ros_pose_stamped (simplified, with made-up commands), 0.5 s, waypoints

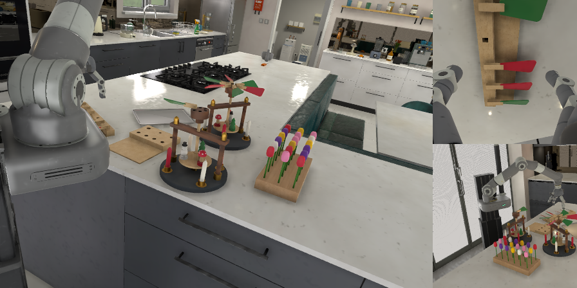R 262 629 122, 3 -1 -100, -100 -5 -3, 131, tips 0 -78 176, 30 125 157, 0 76 178, -30 124 157. Base. Camera -23 -698 569, 56 71 -43, 82 -56 14
pose: {position: {x: 0.2624, y: 0.6292, z: 0.1216}, orientation: {x: -0.724, y: 0.689, z: -0.013, w: 0.009}}
gripper: {position: 0.1310}
thumb: {thumb_x: 0.0000, thumb_y: -0.0784, thumb_z: 0.1760}
index: {index_x: 0.0303, index_y: 0.1248, index_z: 0.1567}
middle: {middle_x: 0.0000, middle_y: 0.0759, middle_z: 0.1784}
ring: {ring_x: -0.0303, ring_y: 0.1244, ring_z: 0.1569}
base: {forward: 0.0000, left: 0.0000, turn_left: 0.000}

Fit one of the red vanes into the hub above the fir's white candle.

pose: {position: {x: 0.2542, y: 0.6514, z: 0.0908}, orientation: {x: -0.732, y: 0.681, z: -0.010, w: 0.013}}
gripper: {position: 0.1312}
thumb: {thumb_x: 0.0000, thumb_y: -0.0777, thumb_z: 0.1757}
middle: {middle_x: 0.0000, middle_y: 0.0761, middle_z: 0.1783}
ring: {ring_x: -0.0303, ring_y: 0.1241, ring_z: 0.1573}
